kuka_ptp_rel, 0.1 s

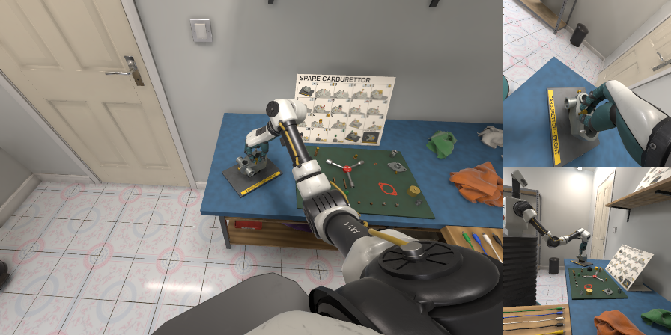R joints 33 21 82 52 -96 -54, 540 -287 121, -1 0 -100, 50 87 -1, 5, tips 15 35 124, 24 55 126, 6 55 125, -10 41 61, -22 40 55. Torso joints 395. Base. Head -26 49. Camera 69 -38 694, 58 -28 -76, -43 -90 0

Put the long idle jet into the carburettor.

PTP_REL {A1 -0.07, A2 0.00, A3 -0.09, A4 -0.01, A5 0.11, A6 -0.10}
GRIP(0.0)
